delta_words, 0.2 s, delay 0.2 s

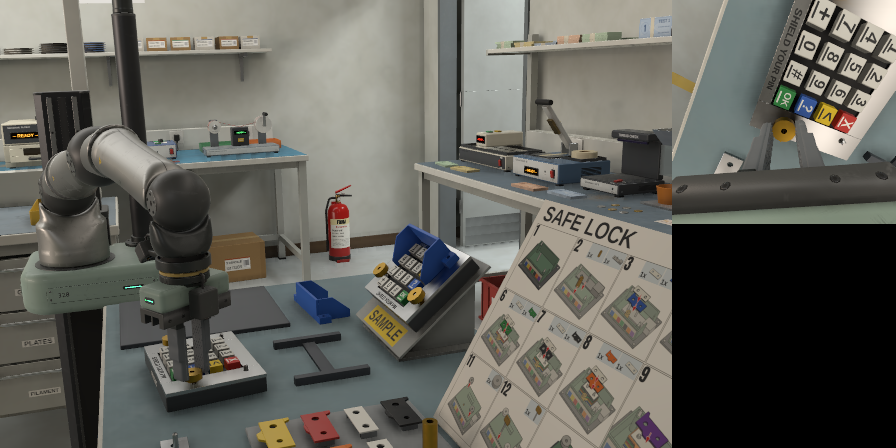R -202 375 867, -1 100 0, 63 0 78, 24. Base. Camera 428, -1 21 98, 100 3 0

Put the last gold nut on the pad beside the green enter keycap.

R up 1 near 1 ccw 6 tipright 1 open 15 B500500500
